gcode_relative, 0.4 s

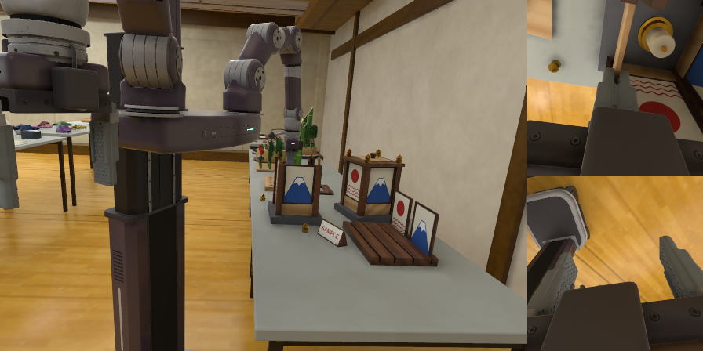R 238 -499 350, 0 0 -100, 0 -100 0, 94. L 92 532 187, 0 0 -100, 48 -88 0, 4. Base. Camera 570 -701 443, -42 88 -22, 89 44 5

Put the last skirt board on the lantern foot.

T2 G91 G1 X0.3 Y0.3 Z-55.2 A0.0 B0.0 C0.0 S0.0
